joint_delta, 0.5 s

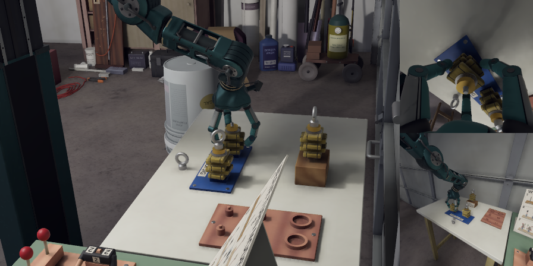R joints -11 37 32 35 -90 56, 495 143 51, 0 0 -100, 62 -79 0, 63, tips 0 -40 153, 34 20 153, -35 20 153. Torso joints 823. Base. Camera 1071 -977 647, -47 78 -42, 87 49 -5

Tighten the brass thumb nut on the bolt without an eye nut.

R500499502500499501478t500512498i486492496m513492497 B500500500
